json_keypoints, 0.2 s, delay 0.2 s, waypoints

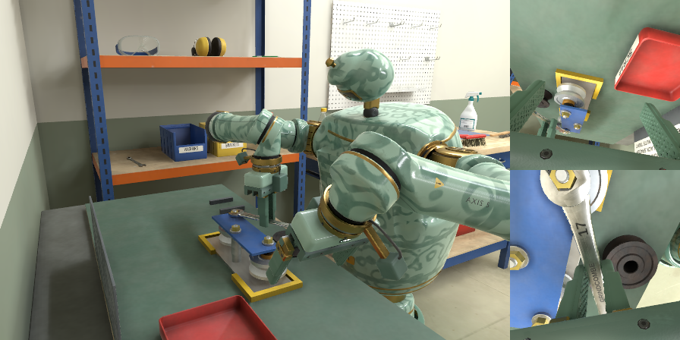R 415 7 108, -2 0 -100, -89 -46 2, 17. L 512 300 160, -2 -56 -83, 100 -3 0, 110. Base. Camera 822 716 446, -45 -85 -26, -88 47 0
{"right": {"points": [417.8, 6.4, 228.1, 431.7, 15.5, 107.8, 398.6, -1.6, 108.5]}, "left": {"points": [513.9, 366.9, 259.6, 576.6, 298.2, 159.9, 447.0, 301.6, 160.3]}, "base": [0.0, 0.0, 0.000]}

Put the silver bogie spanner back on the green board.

{"right": {"points": [402.2, 15.2, 229.1, 409.1, 21.3, 109.0, 391.9, 10.6, 109.2]}, "left": {"points": [514.7, 366.9, 258.9, 577.2, 298.2, 159.1, 447.6, 301.7, 159.7]}, "base": [0.1, 0.1, 0.001]}
